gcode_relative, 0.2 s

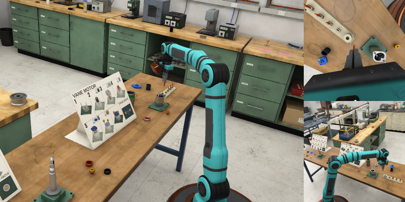R 459 -623 145, 0 0 -100, -62 78 0, 3. Camera 268 1308 924, 12 -89 -44, -98 -18 11

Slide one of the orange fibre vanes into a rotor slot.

G91 G1 X6.0 Y45.8 Z9.3 A-0.1 B0.1 C-20.0 S0.3
